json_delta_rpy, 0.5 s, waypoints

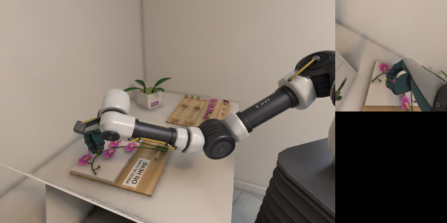R 643 -400 915, 0 -1 -100, 60 -80 1, 5, tips 16 36 123, 24 56 125, 7 56 125, -10 43 56, -22 42 51. Base. Camera 587 156 1333, -29 -84 -46, -95 32 2

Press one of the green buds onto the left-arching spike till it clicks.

{"arm": {"position": {"x": -1.0, "y": -1.7, "z": -0.1}, "rotation": {"roll": 0.1, "pitch": -0.1, "yaw": 0.0}, "grip": 0.00, "thumb": {"thumb_x": 2.0, "thumb_y": 21.2, "thumb_z": -8.4}, "index": {"index_x": -2.3, "index_y": -11.1, "index_z": -4.3}, "middle": {"middle_x": -1.0, "middle_y": -11.4, "middle_z": -5.6}, "ring": {"ring_x": -0.1, "ring_y": 0.3, "ring_z": -0.2}, "little": {"little_x": 0.7, "little_y": -0.8, "little_z": 0.7}}, "base": {"forward": 7.8, "left": 7.8, "turn_left": 2.2}}
